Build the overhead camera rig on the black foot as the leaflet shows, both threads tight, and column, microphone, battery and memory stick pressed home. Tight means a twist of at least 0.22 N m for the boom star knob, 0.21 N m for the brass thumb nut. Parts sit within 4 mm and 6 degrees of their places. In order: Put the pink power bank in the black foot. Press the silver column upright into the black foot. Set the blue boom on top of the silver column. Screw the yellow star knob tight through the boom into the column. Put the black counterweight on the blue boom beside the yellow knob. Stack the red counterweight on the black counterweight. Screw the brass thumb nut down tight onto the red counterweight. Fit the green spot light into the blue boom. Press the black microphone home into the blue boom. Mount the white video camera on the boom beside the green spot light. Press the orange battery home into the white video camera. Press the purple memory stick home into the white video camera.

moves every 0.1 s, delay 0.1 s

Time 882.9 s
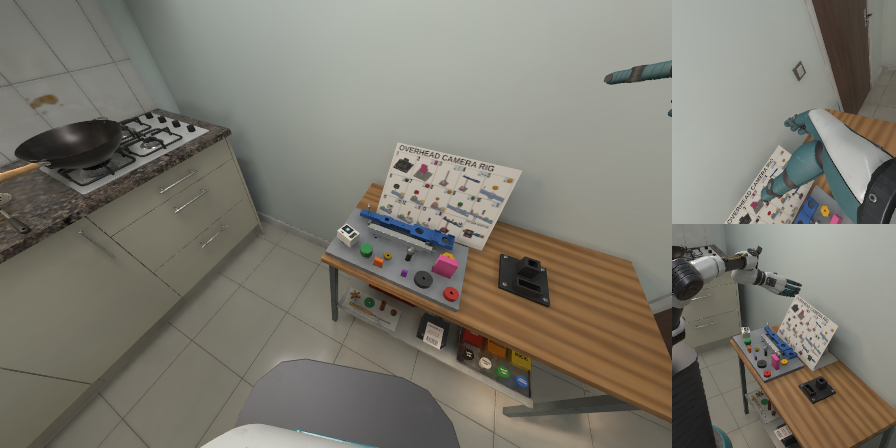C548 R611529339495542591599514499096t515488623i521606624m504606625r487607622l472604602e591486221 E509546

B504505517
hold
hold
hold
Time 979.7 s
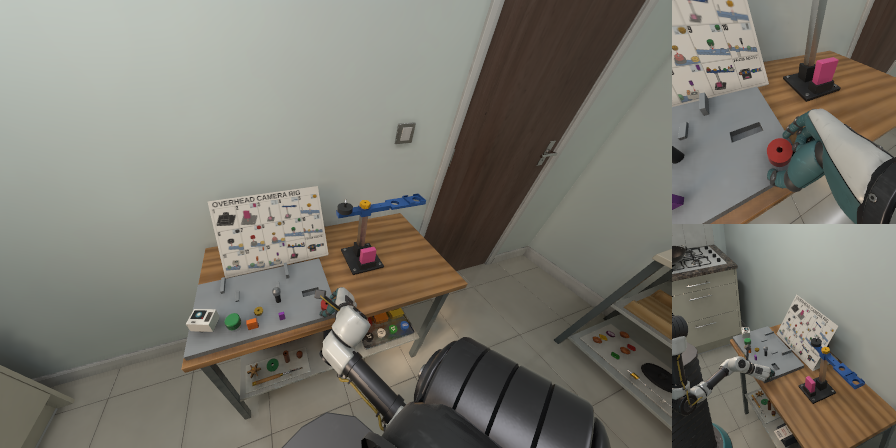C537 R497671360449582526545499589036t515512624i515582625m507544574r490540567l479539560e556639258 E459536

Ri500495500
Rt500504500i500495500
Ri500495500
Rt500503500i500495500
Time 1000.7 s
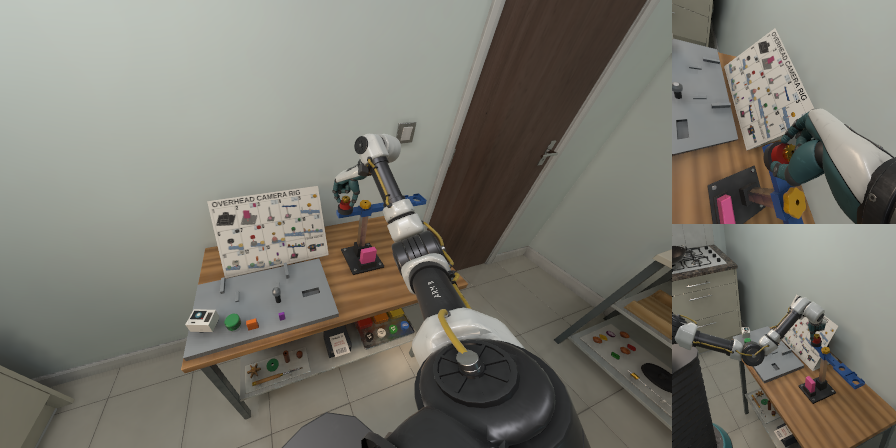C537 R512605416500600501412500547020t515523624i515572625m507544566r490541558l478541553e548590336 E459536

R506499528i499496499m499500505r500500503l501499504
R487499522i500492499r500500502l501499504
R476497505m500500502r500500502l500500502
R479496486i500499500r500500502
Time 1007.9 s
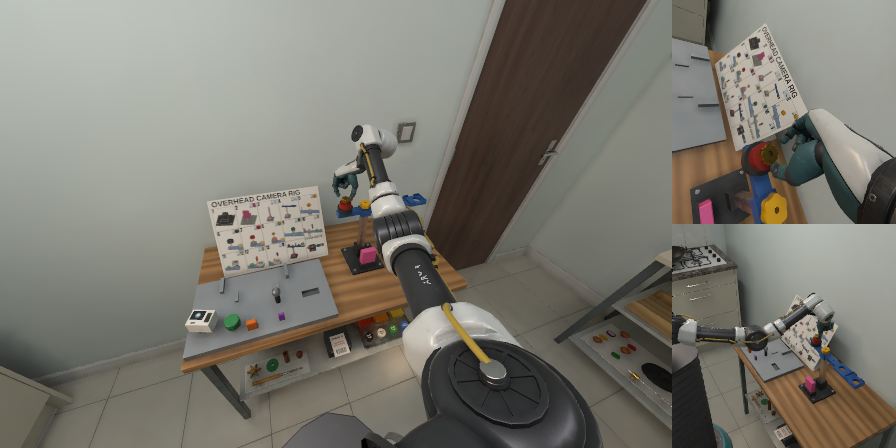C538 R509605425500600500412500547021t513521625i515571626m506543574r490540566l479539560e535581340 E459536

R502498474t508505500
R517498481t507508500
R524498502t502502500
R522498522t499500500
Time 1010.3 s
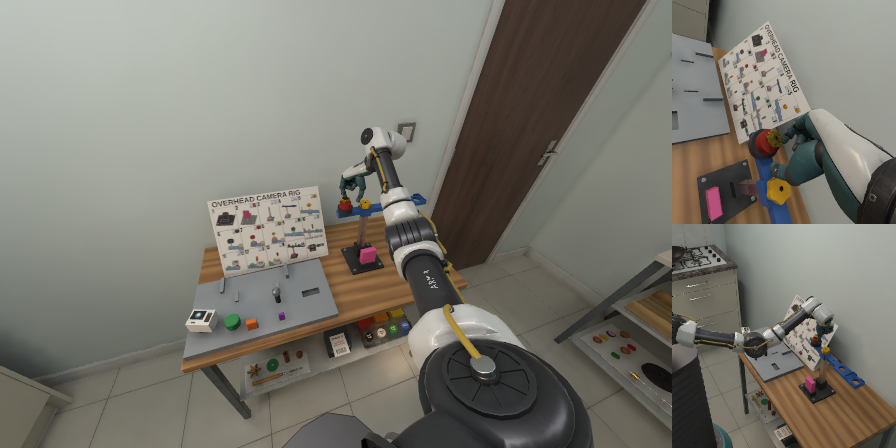C537 R516605424500600500412500547020t515522625i515571626m506543574r490540566l479539560e542583340 E459536

R487497504
R475498508
R473498497
R481498481
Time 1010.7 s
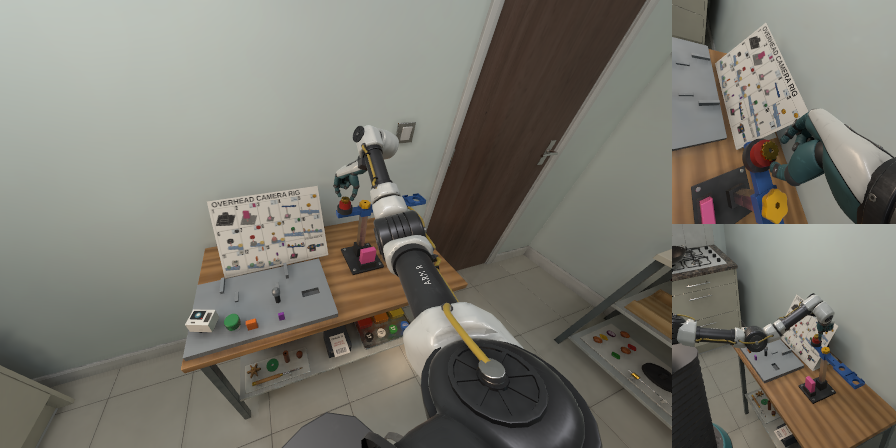C537 R510605426500600500412500547020t515522625i515571626m506543574r490540566l479539560e535580341 E459536

R488498472
R502498472t509506500
R517497480t509510499
R524498501t502504499
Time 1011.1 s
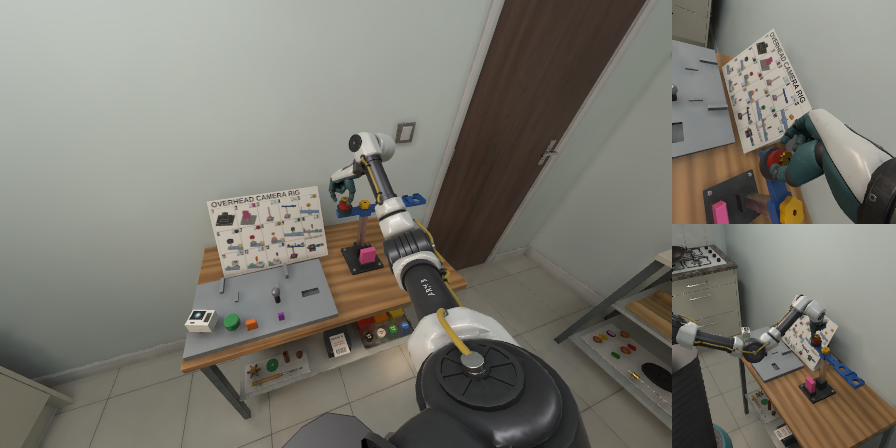C537 R508605417500600501411500546021t515521625i515571626m506543574r490540566l479539560e542589337 E459536

R522499521t499500500
R507499528i499499499
R488499522i499494499
R477498504
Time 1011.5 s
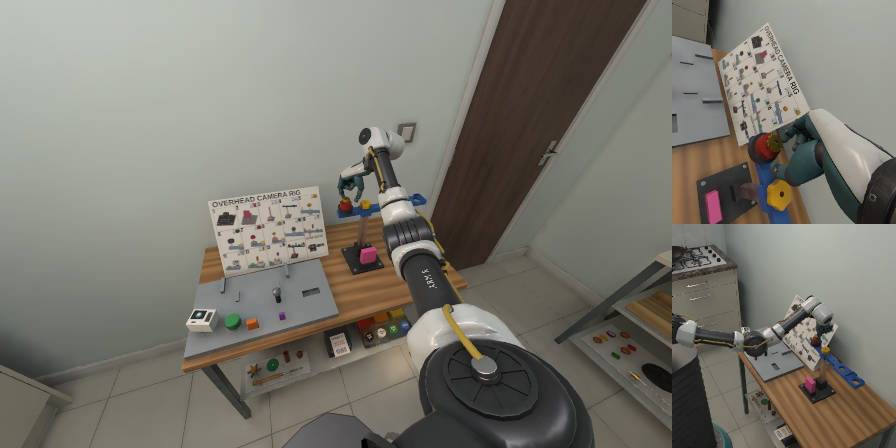C537 R514605425499600500412499547020t516523624i515572625m506543574r490540566l479539560e540583340 E459536

R479496485i500499500
R484497474
R492498474
R502498483t508508500
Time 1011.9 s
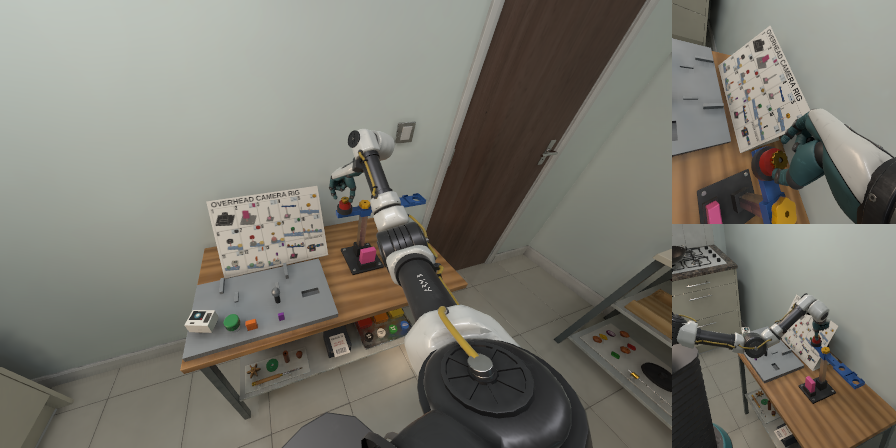C537 R506605420500600501411500546027t510515625i515571625m506543574r490540566l479539560e537586339 E459536

R510499497t504507499
R511501508t501502500
R508501509t499500500
R503499504t499499500
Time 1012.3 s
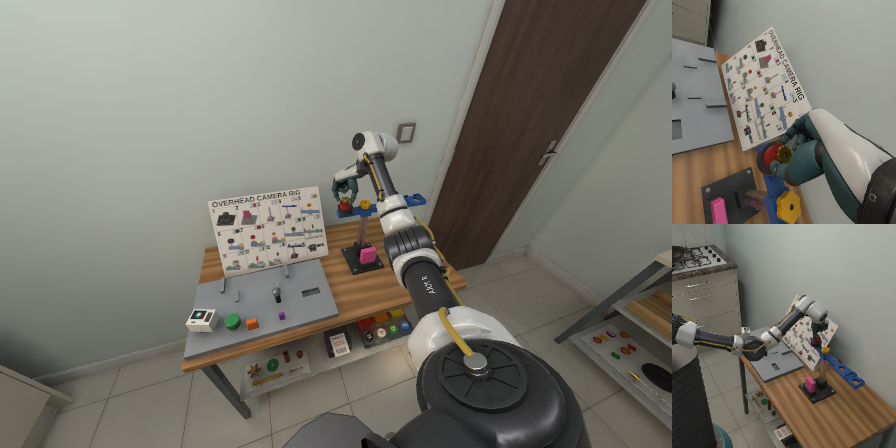C537 R510606421500600500412500547019t516523624i515571625m506543574r490540566l479539560e542588338 E459536

hold
hold
hold
hold
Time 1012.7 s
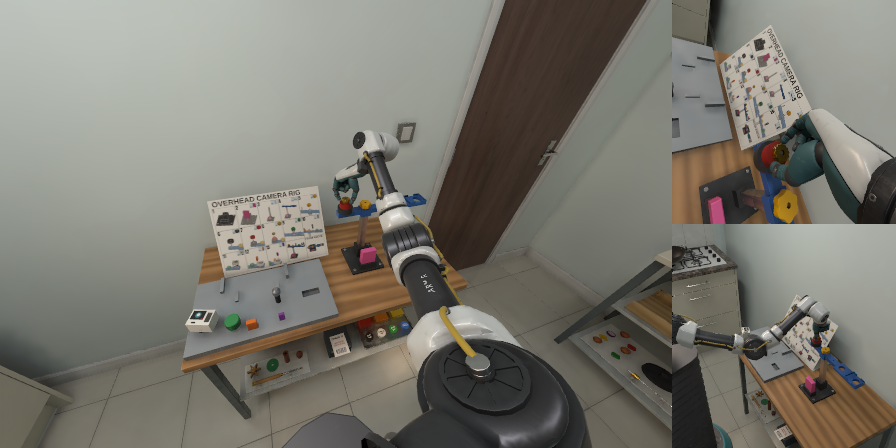C537 R511606421500600500412500547020t515523624i515571625m506543574r490540566l479539560e541586339 E459536

R501498498
R502498498
hold
hold
R500498498500499500500
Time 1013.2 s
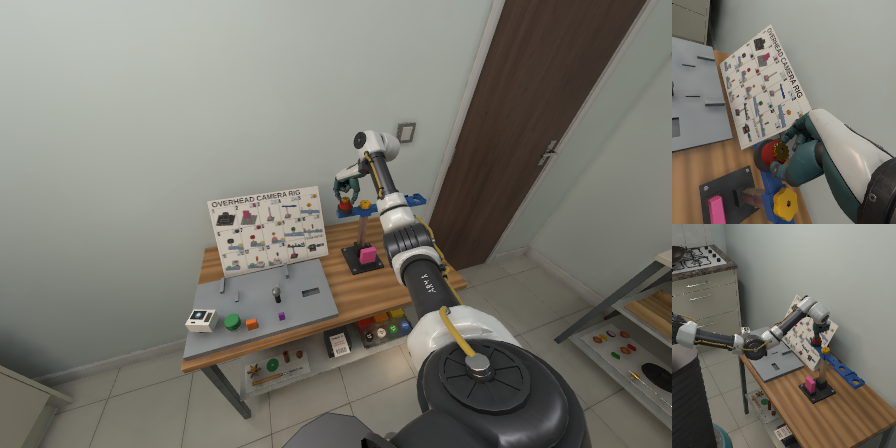C537 R511606421500600500412500547020t515523624i515571625m506543574r490540566l479539560e541586339 E459536

R499498498500493500500
R499497498500487500500
R500497498500484500500
R500497497500484500500
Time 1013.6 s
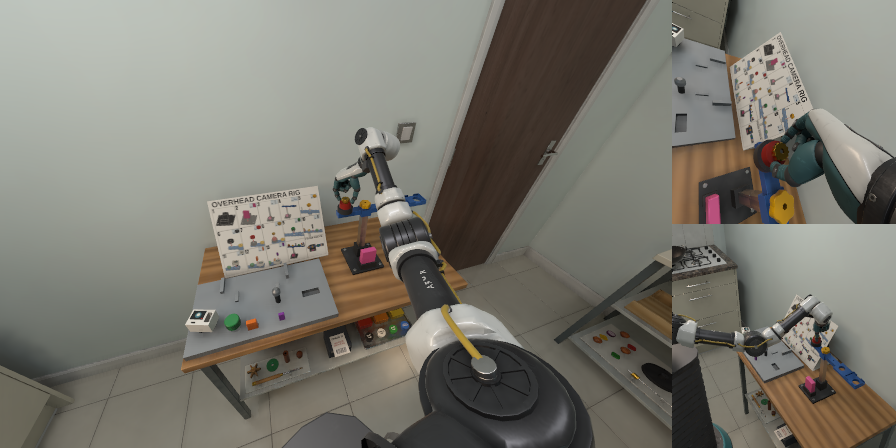C537 R511606422500600500406500535020t515523624i515571625m506543574r490540566l479539560e539583340 E459536

R499498496500490500500
hold
R501498497
hold
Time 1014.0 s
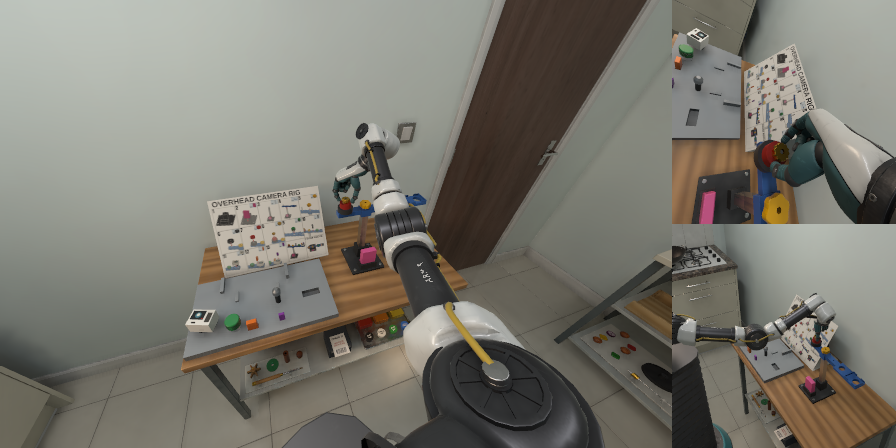C537 R511606421500600500403500524020t515523624i515571625m506543574r490540566l479539560e535577342 E459536

hold
hold
Rt500505500i500495500
hold
Ri500495500
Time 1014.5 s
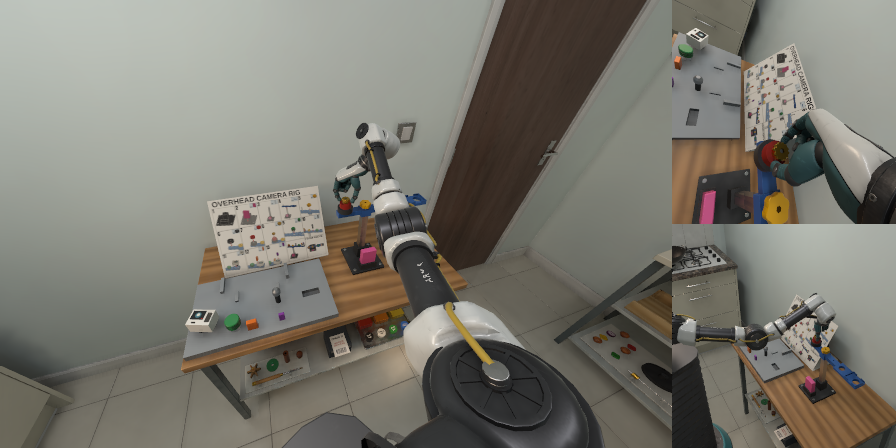C537 R511605421500600500403500524016t515525624i515568625m506543574r490540566l479539560e535577342 E459536

Rt499500500i500499500
Rt501521493i503479493m500500499r500500498l500500498
Rt504536485i506465484m500500497r500500497l501500497
R500498497500503500500t503529490i505472489m500500497r500500497
R500498496500508500500t504529489i505471488m500500497r500500497l501501497
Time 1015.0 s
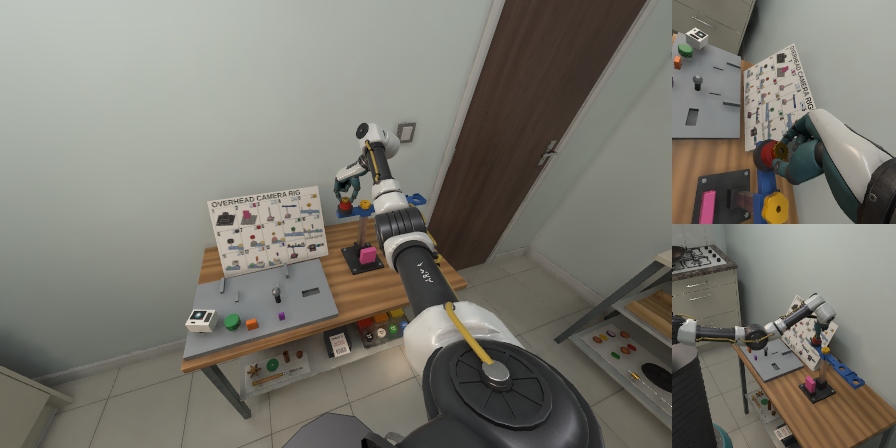C537 R511605421500600500403500525011t515528624i515565625m507543572r490540564l479539558e535577341 E459536

R501498496500512500500t505533486i506469486m500500497r500500497
R501498496500514500500t507537483i507466483m500500497r500500497l500500498
R500498495500515500500t509541479i508461478m500500497r500500497l500500498
R499498495500515500500t510546475i510456474m500500497l500500498
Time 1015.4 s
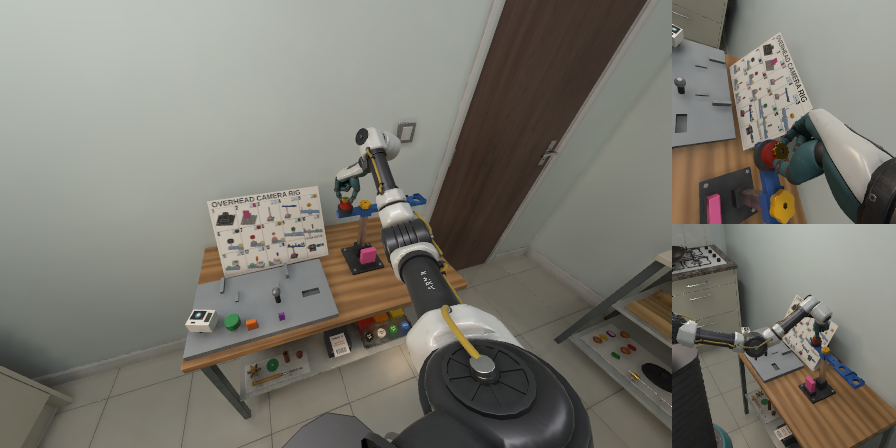C537 R511605421500600500409500541010t513529624i515565625m507544568r490540560l479540555e540584339 E459536

R499498496500514500500t511549470i511452468m500500497r500501497l500501498
R498498496500514500500t513552465i513449462m500500497l500501498
R497497496500515500500i513447461m500501498
R497497497500515500500t513550465i514445460m500501498r499501499l500501499
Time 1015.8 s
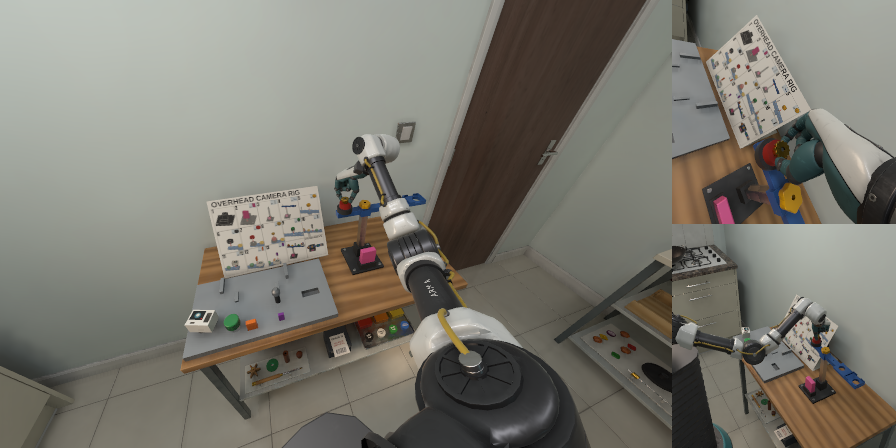C537 R511606420500600500419500559008t512533622i515568624m507544564r490541557l479541552e544590337 E459536

R496496497500511500500t513548467m500501499
hold
Rt513547468r500502499
R495496498501500500500
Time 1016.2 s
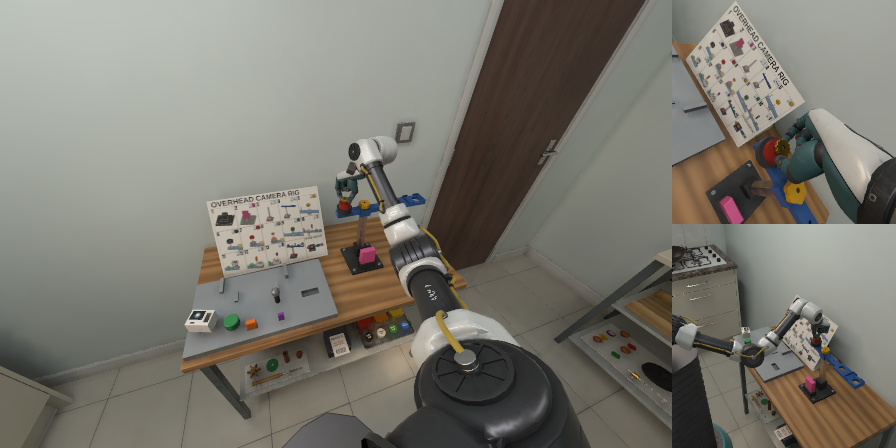C537 R511606420500600500428500569008t513535622i515570624m507545563r490542556l478542551e545593335 E459536

R495496498
hold
R495496498500500501500
hold
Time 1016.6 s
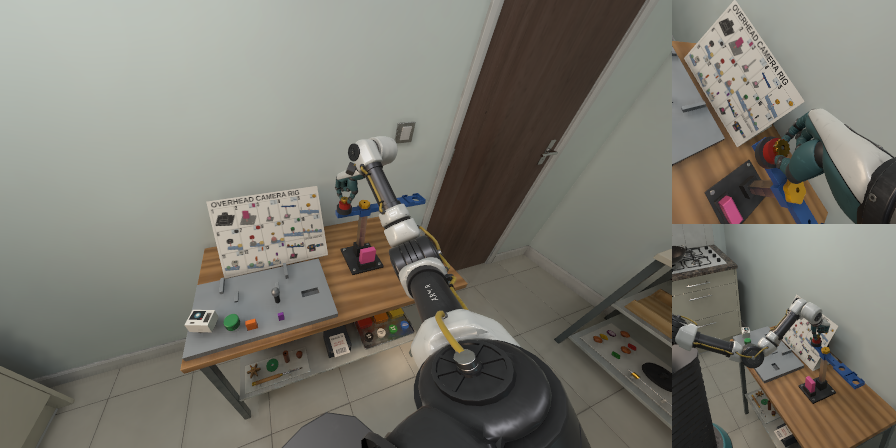C537 R511606420501600501428500569008t514535622i515570624m507545563r490543556l478542551e545593335 E459536

R495496498500502501500
R494496498500507501500
R494496498500511500500
R494496498500513500500
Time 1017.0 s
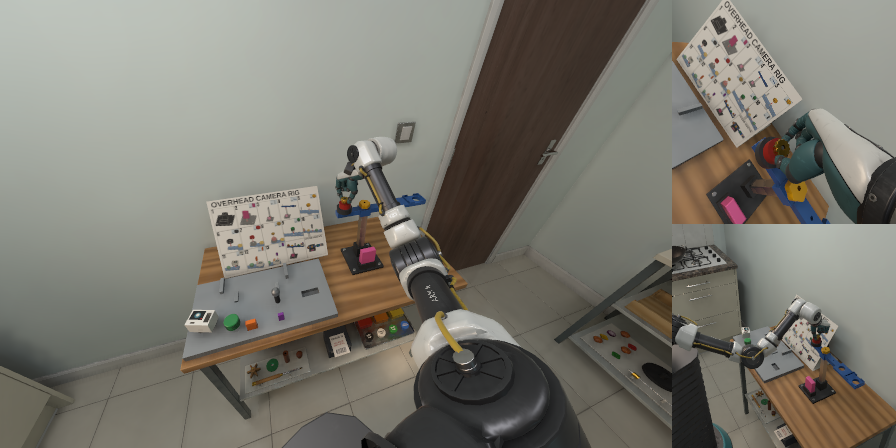C537 R511606420500600500433500574008t513535622i515570624m507545563r490543556l478542551e545594335 E459536

R494496499500513501500
R494496499501513501500
R494496499501513500500
R494496499501513500500
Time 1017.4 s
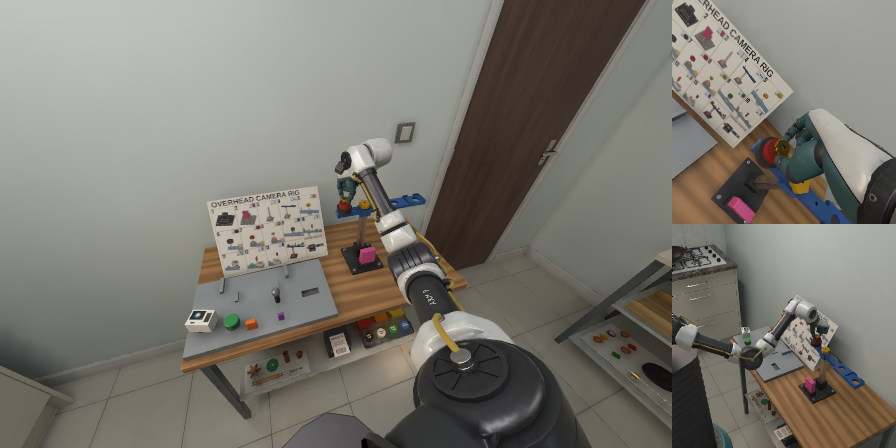C537 R511606420500600500449500586008t513535622i515570624m507545563r490543556l478542551e544596334 E459536

R494496500500513501500
R494496500500513501500
R495496500500510501500
R495496500501505500500
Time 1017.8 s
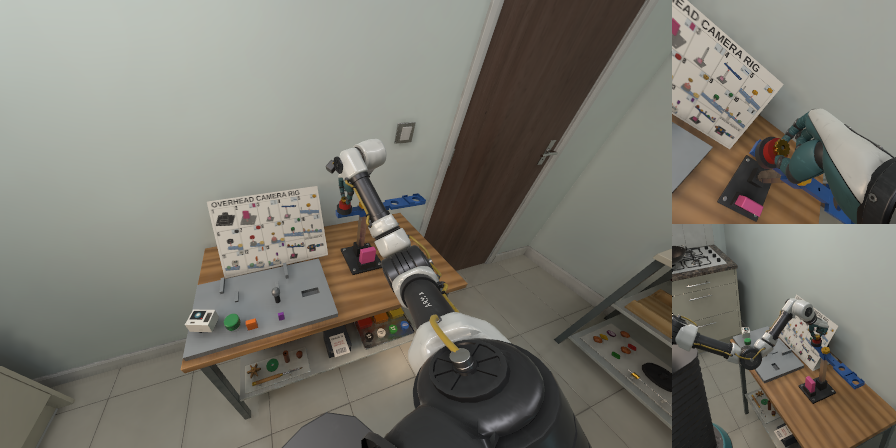C537 R511606420500600500466500594008t513535622i515570624m507545563r490543556l478542551e542599333 E459536

hold
hold
R495496500500505501500
R494496500500510501500
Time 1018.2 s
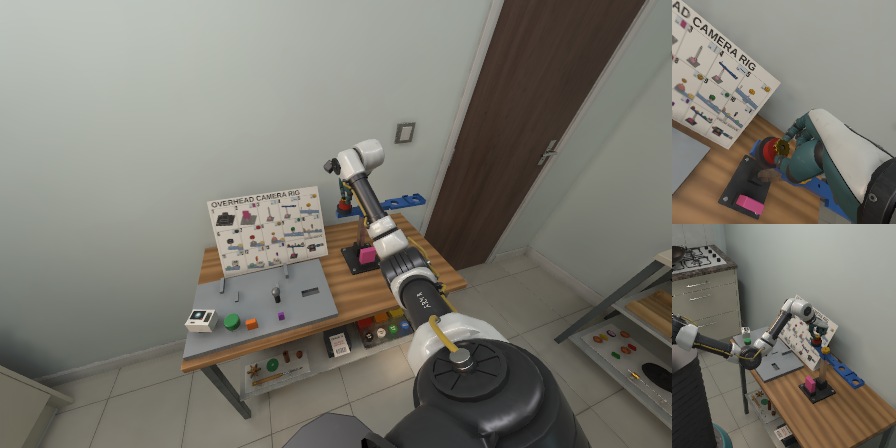C537 R511606420500600500469500595008t514535622i515570624m507545563r490543556l478542551e541599333 E459536

R494496501500513500500
R495496501501513500500
R495496501501513501500
R495496501501513501500
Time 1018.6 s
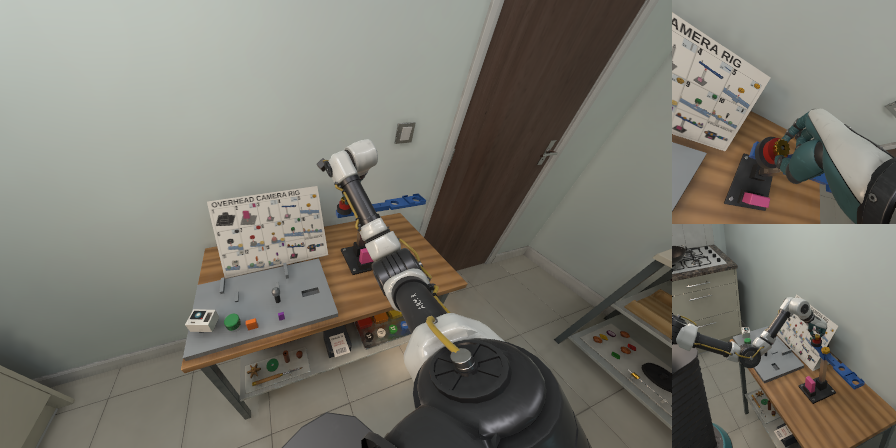C537 R511606420500600500487500599008t513535622i515570624m507545563r490543556l478542551e537601333 E459536

R495496501500513500500
R495496501500513500500
R495496502501513500500
R496496502501513500500t514547467i515442461
